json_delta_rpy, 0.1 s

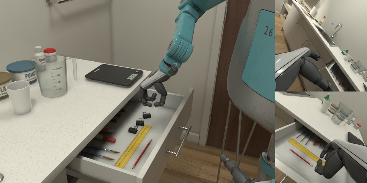R 279 -322 160, -3 24 -97, 69 -69 -19, 1, tips 18 35 107, 19 58 108, 6 43 75. L 322 53 204, 14 -98 -16, -95 -18 27, 96, tips 15 12 123, 21 -106 124, 4 -106 125. Camera 643 434 650, -33 -83 -46, -93 37 1

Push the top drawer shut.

{"right": {"position": {"x": -20.4, "y": -4.8, "z": -0.3}, "rotation": {"roll": -2.5, "pitch": -1.3, "yaw": 0.0}, "grip": 0.00, "thumb": {"thumb_x": 0.0, "thumb_y": 1.0, "thumb_z": 0.1}, "index": {"index_x": -0.1, "index_y": -1.8, "index_z": 0.0}}}
